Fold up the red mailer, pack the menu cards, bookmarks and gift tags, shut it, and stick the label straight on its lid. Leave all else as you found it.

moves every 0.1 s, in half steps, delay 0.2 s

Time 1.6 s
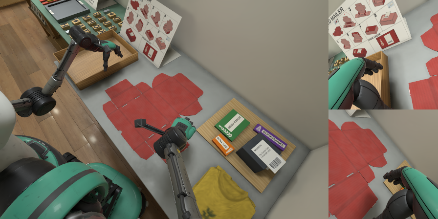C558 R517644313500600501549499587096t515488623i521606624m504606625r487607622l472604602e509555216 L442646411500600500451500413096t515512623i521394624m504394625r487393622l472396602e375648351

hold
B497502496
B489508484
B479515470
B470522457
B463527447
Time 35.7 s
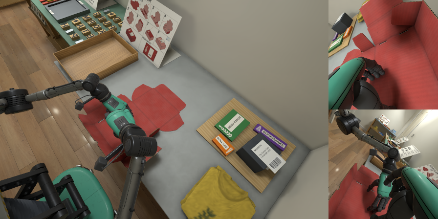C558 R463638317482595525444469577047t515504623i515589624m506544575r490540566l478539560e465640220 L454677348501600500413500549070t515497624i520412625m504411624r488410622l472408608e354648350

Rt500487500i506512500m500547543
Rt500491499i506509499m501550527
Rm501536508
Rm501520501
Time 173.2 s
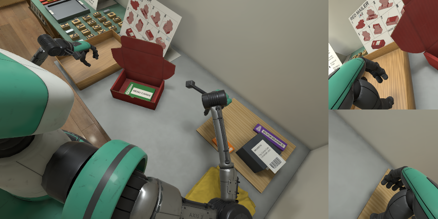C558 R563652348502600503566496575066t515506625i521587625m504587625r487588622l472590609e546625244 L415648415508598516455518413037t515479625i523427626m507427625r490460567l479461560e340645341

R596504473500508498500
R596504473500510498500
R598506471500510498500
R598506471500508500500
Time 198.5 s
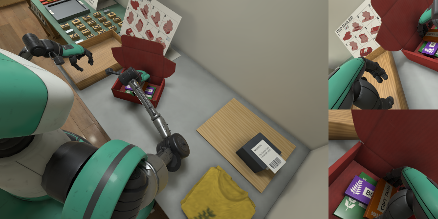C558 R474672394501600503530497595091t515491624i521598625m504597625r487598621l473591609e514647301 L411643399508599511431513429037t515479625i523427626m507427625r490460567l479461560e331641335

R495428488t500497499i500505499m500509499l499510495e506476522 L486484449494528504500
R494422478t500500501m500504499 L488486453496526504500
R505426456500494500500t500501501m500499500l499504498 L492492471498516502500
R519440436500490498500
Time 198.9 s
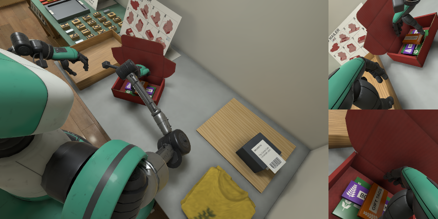C558 R473660392501600503530497595096t515487623i521605624m504607625r487606621l472601604e514644304 L409640389507599507419510442037t515479625i523427626m507427625r490460567l479461560e328640332

R545458426500484498500 L502498498
R567474425502476500500
R576482424502474500500
R578484424502474500500
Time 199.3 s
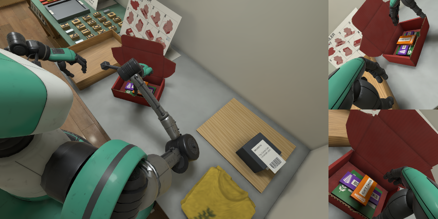C558 R479648379501600504521496598096t515488623i521605624m504606625r487606621l472604602e522643299 L408639387507600506416509446037t515479625i523427626m507427625r490460567l479461560e327640330

R578484424502474500500e570474388
R576484424502474500500e563460379
R577482426502472500500e551450374
R577482426502472500500e538440369
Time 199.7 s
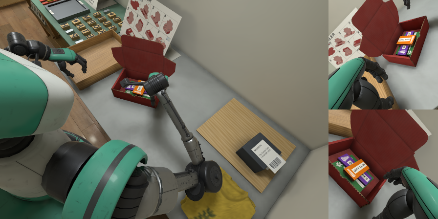C558 R496644362500600507502493600096t515488623i521605624m504606625r487606621l472604602e537640277 L408640387507600506416509446037t515479625i523427626m507427625r490460567l479461560e327640331

R573484428502474500500e523442374
R567482433502476500500e500464396
R545488456502484500500e489490439
R519496485
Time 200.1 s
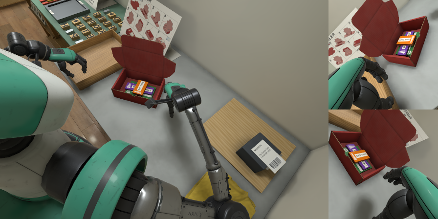C558 R513640347499600509482491598096t515488623i521605624m504606625r487606621l472604602e545629249 L408639386507600506416509446037t515479625i523427626m507427625r490460567l479461560e327640330

R506500498
R502500500
hold
B497495505
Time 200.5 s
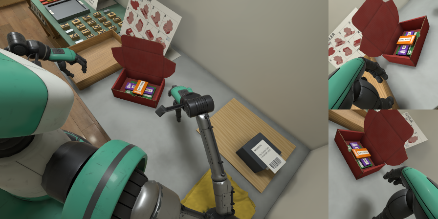C558 R517639343498600509478490597096t515488623i521605624m504606625r487606621l472604602e543628241 L408639387507600506416509446037t515479625i523427626m507427625r490460567l479461560e327640331

B492486515
L502498496 B488478524
B486475526
R504500496500500500500 B488479522
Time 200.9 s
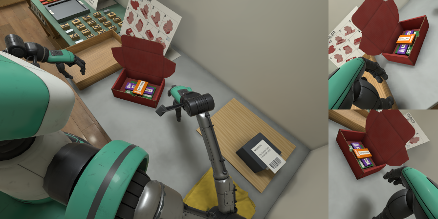C558 R517639342498600509474491596096t515488623i521605624m504606625r487606621l472604602e548628241 L407640382507600506419509443037t515479625i523427626m507427625r490460567l479461560e328640322

B494489512
hold
hold
hold
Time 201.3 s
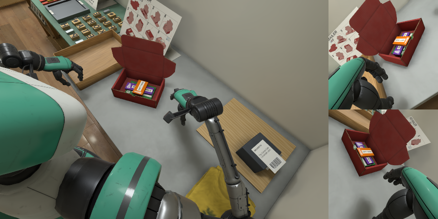C558 R519639340497600509470491595096t515488623i521605624m504606625r487606621l472604602e554628241 L407639375507600507421509439037t515479625i523427626m507427625r490460567l479461560e331640313

hold
hold
hold
hold
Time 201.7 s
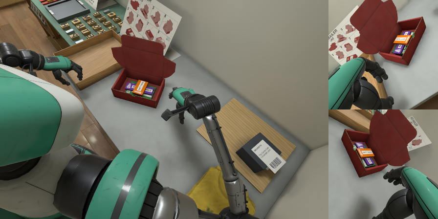C558 R519639340497600509470491595096t515488623i521605624m504606625r487606621l472604602e554627241 L407639375507600507421509439037t515479625i523427626m507427625r490460567l479461560e330640313

R470510528496512500500t500503501i500501500m500498500r500498500l500499501e509498537 L508504531489486483500t500501500i500499500m500499501
R446522552494524500500t500509501i500496501m500492500r500492500l500495503e504518584 L523506560477472468500t500507500i500493500m500493501
R435526565494530500500t500513501i500490501m500488500r500487500l500492504e486542611 L530510574471466460500t500512500i500488500m500488500
R427526570494530500500t500512500i500490501m500488500r500487500e465554623 L530512578471464456500t500515500i500485500m500485500
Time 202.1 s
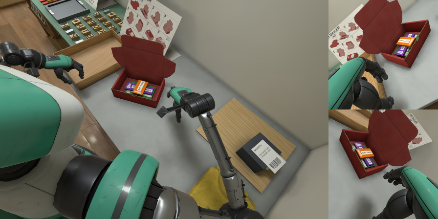C558 R513642345498600506478493597096t515493624i521604625m504603625r487602621l472602604e554629250 L409640381518598499429513431041t515481625i523425626m507425626r490460567l479461560e333642315

R423524570494530500500t500510500i500490500m500488500r500487500l501492504e455542624 L528512578471464456500
R423524568494530500500t500511500i500488500m500488500r500487500l501493503e447532618 L528512576471464456500
R425526568494530498500t500512500i500489500m500488500r500488500l501491502e436528611 L530512574473462456500m500498499
R425526570494532498500t500511500i500488500m500488500r500488500l500489501 L532512576473462456500
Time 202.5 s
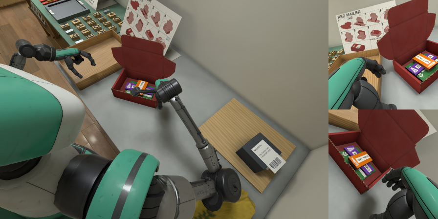C558 R499647359498600502498498600069t515506625i521591626m504588625r487587621l472593608e548637270 L416642396546588487451514414069t515495625i523411626m507411626r490460567l479461560e341647319

R425526570492530501500t500510500i500488500m500488500r500488500l500489500 L534514584473464460500
R429528568492528501500t500509500i500488500m500488500r500488500l500490500 L539516589475468464500
R441528565488522503500t500509500i500488500m500493500r500495500l500490500 L539516589482476473500
R457528561482514505500t500505500i500494500m500495500r500496500l500490500 L539514587491486485500
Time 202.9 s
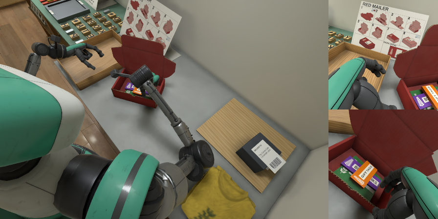C558 R481654375499600495523505597036t515521625i521573626m504570625r487569622l473577609e529642297 L425644416576563487481503402071t515496625i523410626m507409625r490460567l479461560e357653326

R472528558476508506500t500504500i500495500m500497500l500496500 L539512585
R482530554475504508500t500502500m500499500l500496500e459470547 L538512581
R489530543481500507500t500508498i500494499m500498499e481464538 L543510561
R494528533486500505500t500502500i500498500m500499500e494468527 L551508536
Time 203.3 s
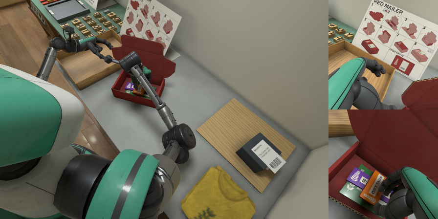C558 R474660387494597478529523593023t515527625i521565626m504565625r487565622l473569610e517637310 L433647434581557488486500401071t515496625i523410626m507409625r490460567l479461560e368648338

R502526520i500501500e497484512 L555506512
R503524512498500502500i500502500 L554502498
R500516504 L536500495
R500506500 L516500497500498500500
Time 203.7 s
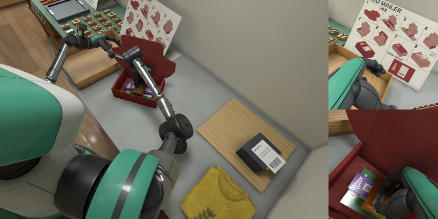C558 R473666392492595472529530591020t515529625i521564625m504565625r487565621l473567610e515633313 L445648439581557489486500401071t515496625i523410626m507409625r490460567l479461560e376646342

hold
hold
hold
hold
hold
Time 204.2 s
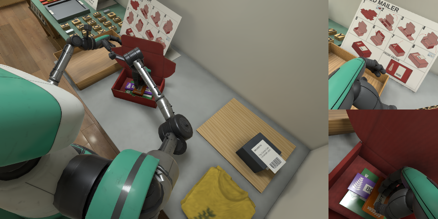C558 R473667392491596472529530591020t515529625i521564625m504564625r487565621l473567610e515633313 L447649438581557490487500401071t515496625i523410626m507409625r490460567l479461560e377646342

L498498498
R502498500
hold
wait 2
R498502500 L500500500
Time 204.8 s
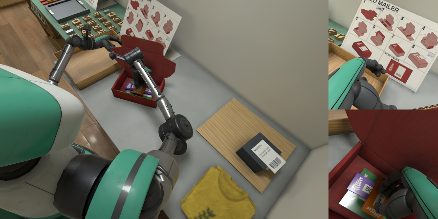C558 R474667393491596472529530591020t515529625i521564625m504564625r487565621l473567610e515633313 L447648438581557490487500401071t515496625i523410626m507409625r490460567l479461560e377646342

R498508500
R500510498
hold
hold
L493500484t500499500m500502501
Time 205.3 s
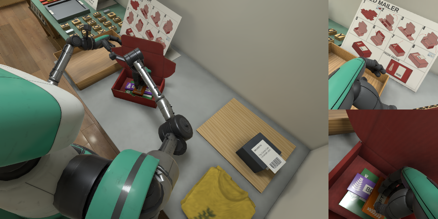C558 R474668393491596472528529591020t515529625i521563625m504564625r487565621l473567610e515634313 L447648438581557490487500401071t515496625i523410626m507409625r490460567l479461560e377646342

R500508498i500502501 L488500471t500496500i500503500m500505501
R500512498 L485498461m500505500
R500514498 L489498455t500496500m500505500
R500518496i500505502m500502501 L496498450t500497500i500503500m500505500
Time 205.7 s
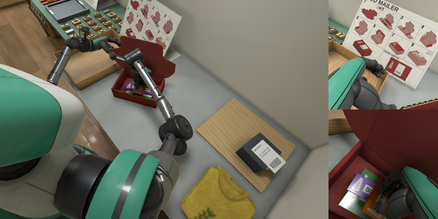C558 R474668393491596473528529591018t515529625i521561624m504563625r487565621l473567610e515634313 L444648433581558490488500401064t515492625i523412626m507413626r490460567l479461560e373649338

R500520496498500500500 L506498449t500497500m500505500
R500524496i501507502m500504501 L518498452t501497500i500503500m500505500
R500526494i501509503m500505502 L529500456t501497500i500503500m500505500
Ri501510503 L541500463t502497500i500503500m500505500
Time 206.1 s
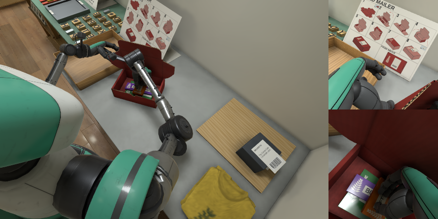C558 R474668393491596474529528592016t515529625i521559624m504561624r487565621l473567610e515634312 L445648422581558490488500401051t513484624i523416626m507420626r490460567l479461560e370654331

R500526494i501512503m500506503 L548500472t503498500i500503499m500506499
Ri501513503m500507503 L551500484t503498501i500504500m500506500
R500528494i501514503m500508503 L550502494500500498500t503498501i500505500m500505500
Ri501515503 L546502505t503497500i500505500m500505500
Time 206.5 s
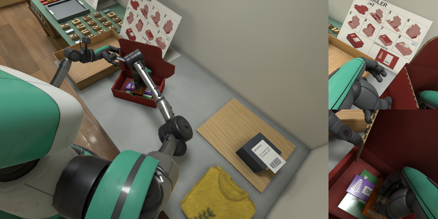C558 R474668393491596474529527592016t515529625i521559624m504561624r487565621l473567610e515634312 L453648416581558490487500401040t512478624i523420625m507427625r490460567l479461560e372656329

R500528494i501516504m500509504 L539502511t502500500i500505500m500505500
Ri501516504m500509504 L531502516i500505500m500505500
Ri501517504m500510504 L523502516i500505500m500505500
Ri501518504 L513500513i500506500m500505500
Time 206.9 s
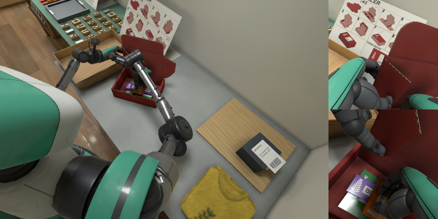C558 R474668393491596474529527592017t515529625i521560624m504562624r487565621l473567610e515634312 L461648417581557490487500401033t513478624i523426626m507433625r490460567l479461560e378656331

Rm500510504 L505502510i500505500m500505500
Ri501519503 L502502506i500506500m500505500
Ri502520503m500510504 L500502502i500506500m500505500
Ri502520503 L500502498i500506500m500505500
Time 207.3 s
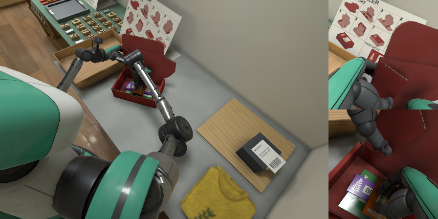C558 R473668393491596474529527592018t515529625i521561625m504563625r487565621l473567610e515634312 L463648418581557490487501401028t513479625i523433626m507440625r490460567l479461560e379655332

Ri502521503m500511504 L500502498i500506500m500505500
Ri502522503 L500504498i500506500m500505500
L500504498i500506500m500503500
R500530498i502523503 L502504500i500506500m500500499
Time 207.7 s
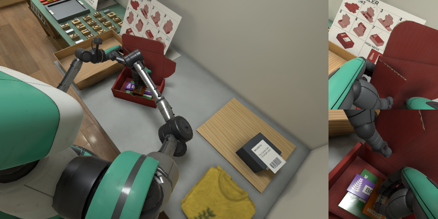C558 R473668393491596474529527592019t515529625i521561625m504564625r487565621l473567610e515634312 L463648416582557490487501401021t513479625i523441626m507445626r490460567l479461560e379656331

Rm499511504 Li500506500
Ri502524503 Lt502493499i500502499m499504498
Lt502488498i499503498m499507498r500500498l500500498
R502530498i502525502m499511504 Lt502483497i499505497m499509497r500500497
